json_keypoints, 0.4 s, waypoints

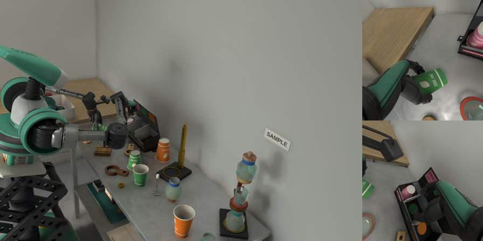R 608 92 912, 21 4 -98, 76 63 19, 53, tips 15 13 124, 24 81 126, 7 81 126, -10 40 66, -21 39 59. L 485 247 791, -2 -29 -96, -52 -81 26, 63, tips 15 -7 124, 24 -84 125, 7 -86 125, -10 -41 63, -22 -39 57. Base. Camera -205 -1459 1795, 55 70 -45, 81 -57 10
{"right": {"points": [583.4, 87.1, 1028.9, 580.5, 68.9, 904.8, 636.0, 114.7, 918.4], "thumb": [14.7, 12.8, 124.5], "index": [24.2, 80.9, 125.9], "middle": [6.6, 81.2, 125.7], "ring": [-10.0, 40.1, 65.7], "little": [-21.1, 39.1, 59.3]}, "left": {"points": [487.3, 282.3, 905.5, 463.4, 213.7, 801.4, 506.4, 281.1, 780.0], "thumb": [15.2, -7.3, 124.3], "index": [23.8, -84.0, 125.1], "middle": [6.6, -86.2, 125.2], "ring": [-9.5, -40.7, 63.0], "little": [-21.5, -39.2, 57.2]}, "base": [0.0, 0.0, 0.000]}

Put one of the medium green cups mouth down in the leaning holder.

{"right": {"points": [618.8, 67.9, 1068.7, 584.3, 64.8, 943.9, 660.1, 123.6, 959.3], "thumb": [14.7, 0.8, 124.5], "index": [24.2, 92.9, 125.9], "middle": [6.6, 93.2, 125.7], "ring": [-10.0, 40.0, 65.6], "little": [-21.6, 39.2, 58.9]}, "left": {"points": [492.7, 281.5, 971.4, 481.4, 209.6, 870.0, 521.1, 262.2, 851.4], "thumb": [15.2, -9.9, 124.5], "index": [23.8, -83.9, 125.1], "middle": [6.5, -85.9, 125.1], "little": [-21.5, -39.2, 56.2]}, "base": [-0.5, -0.1, -0.001]}
